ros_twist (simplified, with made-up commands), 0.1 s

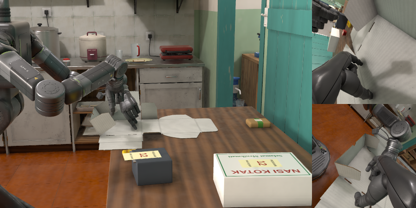R 429 -112 107, 1 -5 -100, -11 99 -5, 39, tips 15 8 119, 15 80 110, 6 44 74, -10 41 66, -22 39 60. L 520 11 14, 43 0 -90, 0 100 0, 52, tips 8 -3 126, 12 -96 126, 6 -45 63, -10 -43 56, -22 -42 51. Base. Camera 505 -1778 543, 6 97 -24, 100 -7 -1

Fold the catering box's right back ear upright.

right_twist: {linear: {x: 0.164, y: -0.079, z: -0.005}, angular: {x: 0.31, y: 0.03, z: -0.22}}
right_gripper: {position: 0.030}
right_thumb: {thumb_x: -0.001, thumb_y: -0.001, thumb_z: 0.041}
right_index: {index_x: 0.002, index_y: -0.024, index_z: -0.005}
right_middle: {middle_x: 0.000, middle_y: 0.000, middle_z: 0.000}
right_ring: {ring_x: 0.000, ring_y: 0.000, ring_z: 0.000}
right_little: {little_x: 0.000, little_y: 0.000, little_z: 0.000}
left_twist: {linear: {x: 0.000, y: 0.000, z: 0.000}, angular: {x: 0.00, y: 0.00, z: 0.00}}
left_gripper: {position: 0.037}
left_thumb: {thumb_x: 0.000, thumb_y: 0.020, thumb_z: -0.002}
left_index: {index_x: 0.000, index_y: 0.000, index_z: 0.000}
left_middle: {middle_x: 0.000, middle_y: 0.000, middle_z: 0.000}
left_ring: {ring_x: 0.000, ring_y: 0.000, ring_z: 0.000}
left_little: {little_x: 0.000, little_y: 0.000, little_z: 0.000}
cmd_vel: {linear: {x: 0.000, y: 0.000}, angular: {z: 0.00}}
